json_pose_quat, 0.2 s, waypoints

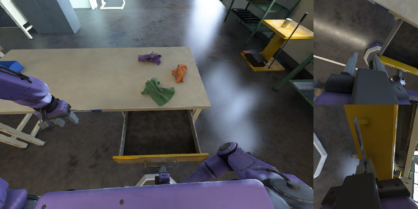R 232 -45 709, 77 -2 -64, 64 -1 77, 10. L 399 384 983, 0 0 -100, 18 -98 0, 50. Base. Head -3 54. Camera 124 -4 1474, 58 -3 -81, -5 -100 0
{"right": {"position": [0.232, -0.045, 0.709], "rotation": [0.304, 0.649, 0.633, 0.294], "gripper": 0.010}, "left": {"position": [0.399, 0.384, 0.983], "rotation": [0.001, 0.996, 0.090, 0.000], "gripper": 0.050}, "base": [0.000, 0.000, 0.000], "head": [-0.053, 0.949]}

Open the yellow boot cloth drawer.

{"right": {"position": [0.229, -0.044, 0.710], "rotation": [0.303, 0.649, 0.633, 0.294], "gripper": 0.000}}
